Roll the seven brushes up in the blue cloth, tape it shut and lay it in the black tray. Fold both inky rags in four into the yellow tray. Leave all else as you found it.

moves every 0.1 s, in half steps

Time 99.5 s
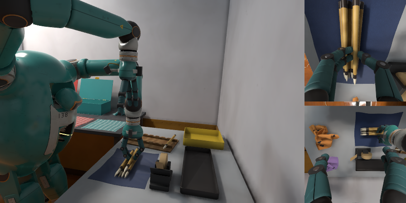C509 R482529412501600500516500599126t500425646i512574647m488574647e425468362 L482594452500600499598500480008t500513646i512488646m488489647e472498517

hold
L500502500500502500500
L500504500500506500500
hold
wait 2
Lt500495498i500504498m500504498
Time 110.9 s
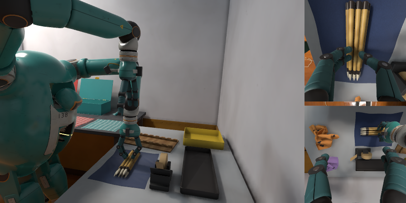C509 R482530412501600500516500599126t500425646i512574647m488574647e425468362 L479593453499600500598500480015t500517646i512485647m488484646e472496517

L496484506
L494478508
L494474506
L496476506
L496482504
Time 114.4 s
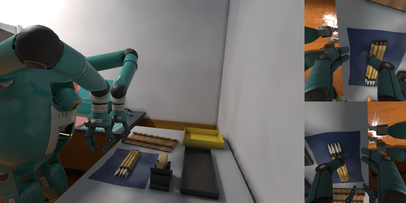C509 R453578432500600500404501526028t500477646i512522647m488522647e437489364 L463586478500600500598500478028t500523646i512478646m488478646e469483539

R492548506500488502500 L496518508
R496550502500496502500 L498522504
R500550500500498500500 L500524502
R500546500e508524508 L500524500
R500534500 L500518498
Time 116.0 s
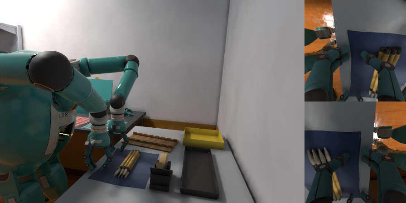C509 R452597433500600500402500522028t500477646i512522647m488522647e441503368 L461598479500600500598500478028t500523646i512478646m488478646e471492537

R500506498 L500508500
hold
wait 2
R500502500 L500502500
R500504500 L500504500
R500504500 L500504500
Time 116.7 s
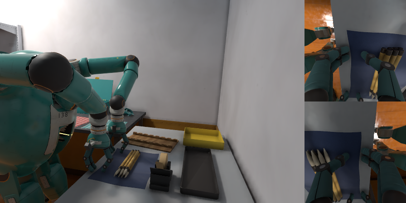C509 R452598432500600500402500522028t500477646i512522647m488522647e441503368 L461599479500600500598500478028t500523646i512478646m488478646e471493536

R500504500 L500504500
R500504500 L500504500
R500506500 L500506500
R500506500 Li500500501
R500506500 L500504500t500501500
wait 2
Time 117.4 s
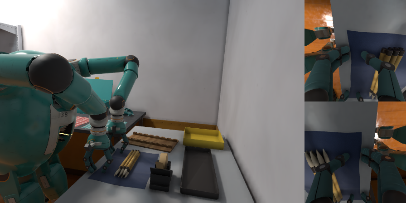C509 R452599432500600500403500522028t500477645i512522647m488522647e441504368 L461599479500600500598500478028t500523645i512478646m488478646e471493536

Rt500504500i500496500m500496500 Lt500496500i500504501m500503501
R500504500i500495500m500495500 Lt500495500i500504500m500504500
Rt500504500i500495500m500495500 Lt500495500i500505500m500505500
Rt500504500i500495500m500495500 L502502500t500495500i500505500m500505500
Rt500504500i500495500m500495500 Lt500495500i500505500m500505500
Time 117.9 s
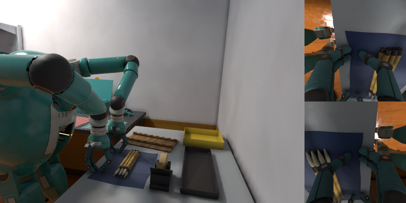C509 R452599433500600500403500522017t500482645i512516647m488517647e441504368 L461599479500600500598500478017t500518645i512483647m488483647e472493536

Rt500504500i500495500m500495500 Lt500495500i500505500m500505500
R500502500t500504500i500495500m500495500 L500504500t500495500i500505500m500505500
Rt500504501i500495500m500495500 Lt500495500i500505500m500505500
R500504500t500504501i500495500m500495500 Lt500495500i500505500m500505500
Rt500504500i500495500m500495500 Lt500495500i500505500m500505500
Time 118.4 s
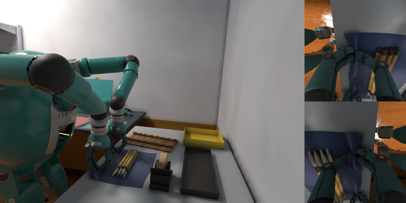C509 R453599433500600500403500522004t500488645i512509647m488510647e441504368 L461599479500600500598500478003t500510645i512490646m488490647e472493536

Rt500505500i500495500m500495500 L500504502t500495500i500505500m500505500
Rt500505500i500495500m500495500 Lt500496500i500505500m500505500
Ri500495500m500495500 L500506502t500496500i500505500m500505500
Rt500501500i500494500m500495500 Lt500495500i500505500m500505500
Ri500498499m500499499 L500506500t500500499i500506500m500506500
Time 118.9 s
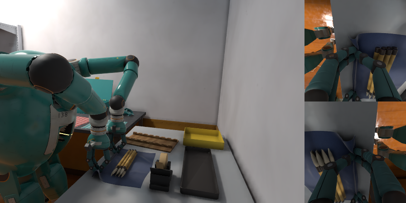C509 R452598433500600500403500522000t500491646i512504647m488504647e441504368 L461599479500600500598499478000t500507646i512495648m488494648e471493536

Rt500509496i500493496m500493496 L500506500t500494498i500505498m500505498
R500504498t500517491i500487493m500487493 L502506500t500485493i500511494m500512494
Rt500522488i500483491m500483491 L502504500t500477488i500516491m500516491
Lt500477487i500517491m500518491
R500504498
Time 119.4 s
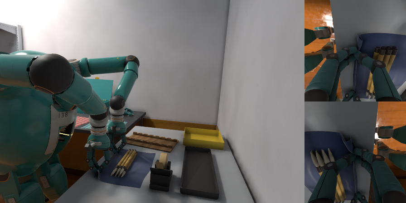C509 R452599433500600500402500522000t500493645i512504646m488504646e441504368 L461599479500600500598500478000t500506646i512496647m488496647e472493536

Lm500518491
L500504502
hold
hold
R498506498 L500506502
R498506498500500500500
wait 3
R500504498
hold
hold
R500502498 L502502502
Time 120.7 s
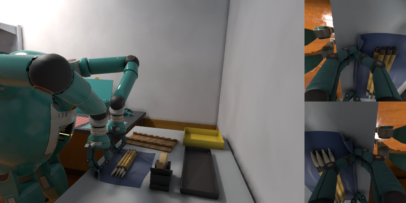C509 R452599433500600500402500522000t500493645i512504646m488504646e441504368 L461599479500600500598500478000t500506646i512496647m488496647e472493536

R500498498 L502498502
R502492498 L504492502
R504484498500500502500 L506484502500500502500
R506480498 L508482502
R510482496502502504500 L510482500502500504500
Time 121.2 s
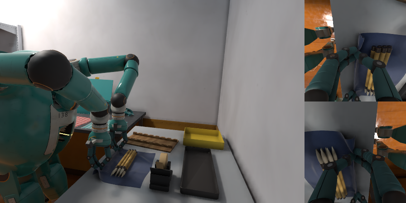C509 R453595432499600500402499522000t500493645i512504646m488504646e441502368 L463596479499600500598501478000t500506646i512496647m488496647e471491537

R512484495502502506500 L512484499502500506500
R514484495500500506500 L514484499502500506500
R512486495500500506500 L514486499502502506500
R512486495502500506500 L512486499502500506500
R510490496 L508490500
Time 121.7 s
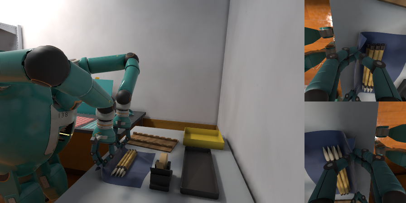C509 R457591432494600502403494523000t500493645i512504646m488504646e440500366 L466592478494600501597506478000t500506646i512496647m488496647e471489538

R506494498500500502500 L506494502500500502500
L504498502
hold
R500500498
hold
R500500498500500502500 L500502502502500502500
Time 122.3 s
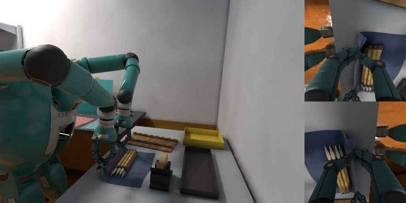C509 R457590432493600502403493522000t500493645i512504646m488504646e440499366 L466591478493600501597507478000t500506646i512496647m488496647e471489539

R504500498500500504500 L504500502502500504500
R508498498500500506500 L508496502502500506500
R516494495500500510500 L516494499502498510500
R524492495503498514500 L520492499505498514500
R528492497505498518500 L524492499505498518500
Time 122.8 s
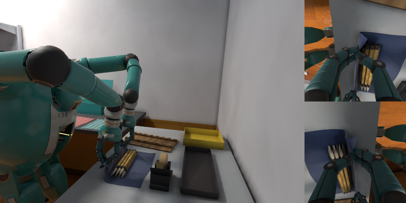C509 R461589431485599503404484521000t500493645i512504646m488504646e440500367 L470589477484599503596516479000t500506646i512496647m488496647e471490538

R530494495505498520500 L526494499505498520500
R532496495505498520500 L528498499505500520500
R532500495505500522500 L528500497505500520500
R530504493503500522500 L526502497505500522500
R530504493503500520500 L524506499505500520500
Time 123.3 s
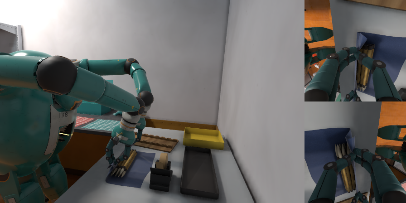C509 R468588430468594507408467520000t500493645i512504646m488504646e443505372 L476588476468594507592533480000t500506646i512496647m488496647e472497534

R528508495503500516500e515518527 L522508499505500518500
R524512495503500516500 L520510499505500516500
R522512495503500514500 L518512499503500514500
R520512495503500514500 L518514499503500514500
R518512495503500514500 L516514499505500514500
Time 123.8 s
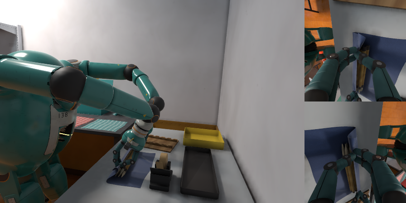C509 R474590429454588510414453519000t500493645i512504646m488504646e447511379 L481590475454589509587547481000t500506646i512496647m488496647e473505528

R516512495503500512500 L514512501505500512500
R514510495502500508500 L510510502502500510500
R508506496500500506500 L506508502
R504504498
L502502502502500502500
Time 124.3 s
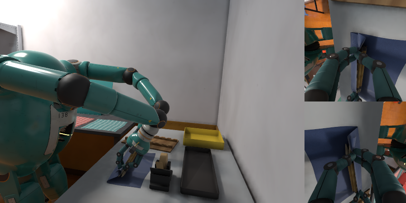C509 R477592429448585511417447518000t500493645i512504646m488504646e448516384 L483592474448585511583553482000t500506646i512496647m488496647e473510523

hold
hold
R502502498500500500500 L502502502
R504502498 L506502502
R508504498500500502500 L508504502500500502500
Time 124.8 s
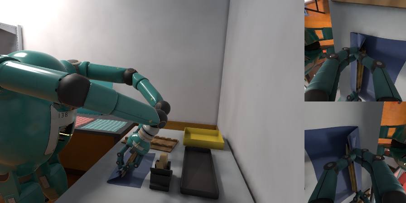C509 R478592429448584512417446517000t500493645i512504646m488504646e448516385 L484592474447584511583554482000t500506646i512496647m488496647e473511522

R512504497500500504500 L512506499500500504500
R512506497500500504500 L512506499502500504500
R514506495500500504500 L512506499
R512506497 L510508500502500502500
R510508498500500502500 L510510502
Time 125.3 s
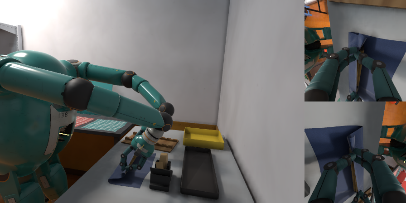C509 R481593428445583512419444517000t500493645i512504646m488504646e450519390 L487593473445583511581556483000t500505645i512496647m488496647e472514517

R508510498 L508514502502500502500
R508510498500500502500 L508514502502500502500
R508508498 L508512502
L506506502500502502500
R502502498
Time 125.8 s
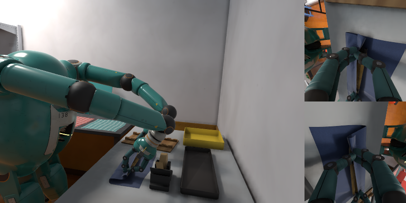C509 R482595428444582512420443517000t500493645i512504646m488504646e450521393 L488595473443582512580558482000t500505645i512496647m488496647e471518514

hold
hold
hold
hold
hold
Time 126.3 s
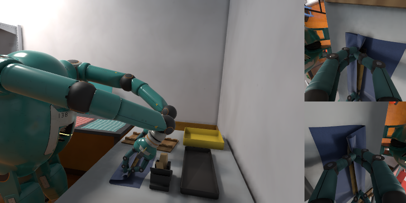C509 R482595428444582512420443517000t500493645i512504646m488504646e450522394 L488595473443582512580558482000t500505645i512496647m488496647e471518513

hold
hold
hold
hold
hold
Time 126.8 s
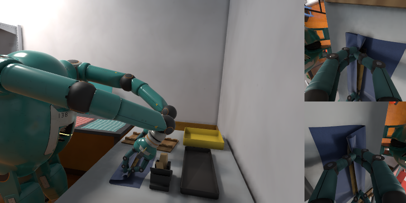C509 R482595428444582512420443517000t500493645i512504646m488504646e450522394 L488595473443582512580558482000t500505645i512496647m488496647e471518513

hold
hold
hold
hold
R500498498m500484492 L500500502500500498500
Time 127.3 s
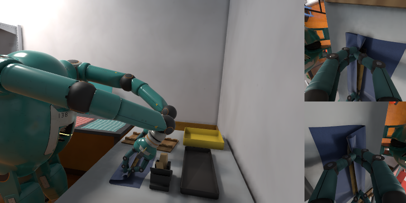C509 R482595428444582512420443517000t500493645i512504646m488504646e450522394 L488595473443582512580558482000t500505645i512496647m488496647e471518513

R500498500500500498500t500515492i500489494m500489494 L502498502t500485491i500512493m500512493
R502496500498500496500t500502497i500500498m500501498 L502496500500500496500t500498497i500500497m500500497
R502494500498500496500t500493500i500509500m500509500 L502496500500500496500t500509500i500491500m500491500
R502494500t500491501i500511501m500511501 L502496500500500496500t500511501i500489500m500490500
R502496500500500498500t500490502i500511501m500511501 L502496500500500496500t500512502i500489501m500490501
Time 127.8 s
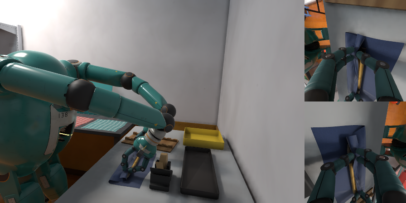C509 R483594428446583511419445517008t500487645i512512646m488512646e450520392 L489594473446583511581555482008t500513645i512488646m488488646e471516515

R502498502500500498500t500495501i500505501m500505501 L502498498t500505501i500495501m500495501
Rt500499500i500501500m500501500 Lt500501500m500499500
Li500501500
hold
hold
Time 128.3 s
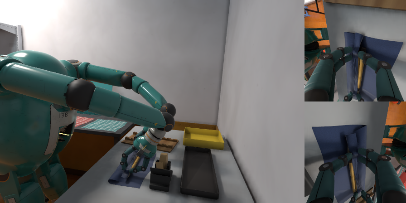C509 R483594428446584511418445517013t500484645i512515647m488515647e450520392 L489594473447584511582555482013t500515645i512485647m488485647e471516515

R498492500498500494500 L498492500500500494500
R498486500497500486500e497466466 L498486500497500486500
R498480500497500482500 L498480500495500484500
R496484500497500486500 L496482500495500484500
R498490500498500492500
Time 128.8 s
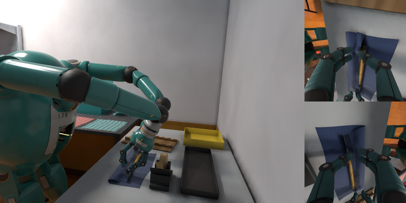C509 R483590428456589509412455518013t500484645i512515647m488515647e449513385 L489591473457590509588544481013t500516645i512485647m488485647e473508522

L500496500
hold
hold
R498498502500500496500t500495500i500504500m500504500 L498498498500500496500t500504500i500496500m500496500
R496498504500500492500t500487500i500513500m500513500 L496500498500498492500t500513500i500487500m500487500
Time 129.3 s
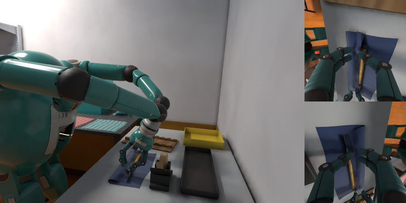C509 R482590428458591509411458519017t500482645i512516647m488516647e449512384 L488590473459591509589542481017t500518645i512484647m488484647e473507523

R494498508499500488500t500479500i500521500m500521500 L494498498497498488500t500521500i500479500m500479500
R495498512497500484500t500475500i500525500m500525500 L494498498495498484500t500525500i500474500m500474500
R493498514495498480500 L494498496495500480500i500481500m500481500e499464520
R491498516495498478500 L492498496497500478500
R491498516497500476500 L490498494497498476500
